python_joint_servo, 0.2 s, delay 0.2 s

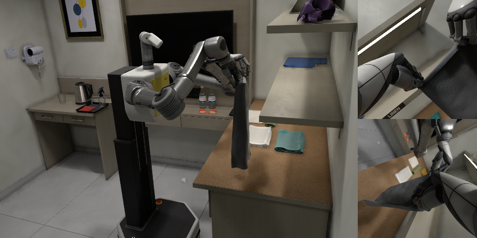R joints 80 61 -34 121 102 -79 -27, 570 -112 479, 46 -1 -89, -15 98 -9, 0, tips 19 51 131, 26 58 135, 5 59 135, -11 54 132. L joints 62 33 -28 142 23 -112 55, 572 94 479, 55 -12 -83, -81 18 -56, 0, tips 18 -45 135, 26 -57 136, 6 -59 135, -11 -51 131. Torso joints 745. Base. Camera 884 -1544 887, -37 86 -36, 93 37 -7
right.servo_j([1.390, 1.060, -0.595, 2.108, 1.780, -1.384, -0.468])
right.gripper.move(0.000)
right.move_thumb(0.019, 0.051, 0.131)
right.move_index(0.026, 0.058, 0.135)
right.move_middle(0.005, 0.059, 0.135)
right.move_ring(-0.011, 0.054, 0.132)
left.servo_j([1.085, 0.572, -0.493, 2.479, 0.409, -1.958, 0.967])
left.gripper.move(0.000)
left.move_thumb(0.018, -0.045, 0.135)
left.move_index(0.026, -0.057, 0.136)
left.move_middle(0.006, -0.059, 0.135)
left.move_ring(-0.011, -0.051, 0.131)
torso.move(0.745)
base.move(0.000, 0.000, 0.000)

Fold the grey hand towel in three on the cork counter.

right.servo_j([1.345, 1.037, -0.625, 2.084, 1.726, -1.356, -0.498])
right.move_thumb(0.021, 0.073, 0.119)
right.move_index(0.022, 0.042, 0.128)
right.move_middle(0.005, 0.048, 0.130)
right.move_ring(-0.011, 0.050, 0.130)
left.servo_j([1.037, 0.571, -0.514, 2.423, 0.392, -1.891, 0.945])
left.move_thumb(0.022, -0.079, 0.118)
left.move_index(0.020, -0.034, 0.126)
left.move_middle(0.006, -0.050, 0.130)
left.move_ring(-0.011, -0.052, 0.131)
